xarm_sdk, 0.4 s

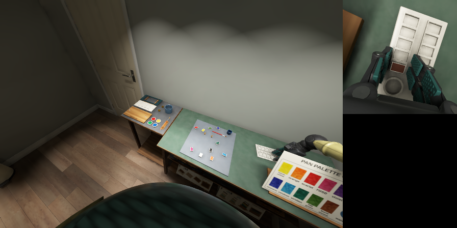R 771 -535 39, -1 28 -96, 100 3 0, 43. Camera 127 30 829, 67 27 -69, 38 -93 0
arm.set_servo_cartesian([770.6, -534.9, 39.3, -179.7, -16.4, 91.7])
arm.set_gripper_position(324)

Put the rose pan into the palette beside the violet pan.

arm.set_servo_cartesian([770.5, -534.8, 47.4, -179.9, -16.4, 91.8])
arm.set_gripper_position(320)
